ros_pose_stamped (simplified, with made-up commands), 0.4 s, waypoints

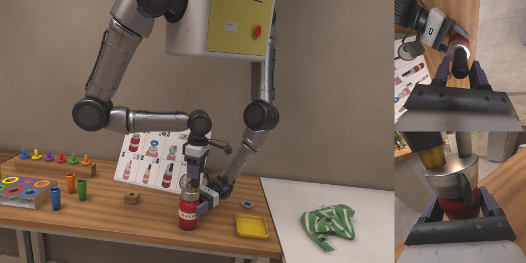R -16 79 82, -9 99 -9, 100 9 0, 73. L -30 81 222, 0 0 -100, -49 87 0, 42. Base. Camera -625 607 606, 72 -63 -29, -64 -77 7
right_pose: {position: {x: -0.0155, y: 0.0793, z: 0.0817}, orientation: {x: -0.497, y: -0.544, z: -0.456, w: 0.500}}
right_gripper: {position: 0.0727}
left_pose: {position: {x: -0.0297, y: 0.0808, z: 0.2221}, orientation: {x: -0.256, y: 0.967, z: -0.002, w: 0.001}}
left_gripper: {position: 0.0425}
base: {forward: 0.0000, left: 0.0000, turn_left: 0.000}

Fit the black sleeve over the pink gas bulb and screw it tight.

right_pose: {position: {x: -0.0152, y: 0.0794, z: 0.0814}, orientation: {x: -0.496, y: -0.548, z: -0.454, w: 0.498}}
right_gripper: {position: 0.0600}
left_pose: {position: {x: -0.0300, y: 0.0796, z: 0.2229}, orientation: {x: -0.367, y: 0.930, z: -0.001, w: 0.001}}
base: {forward: 0.0004, left: -0.0001, turn_left: 0.001}
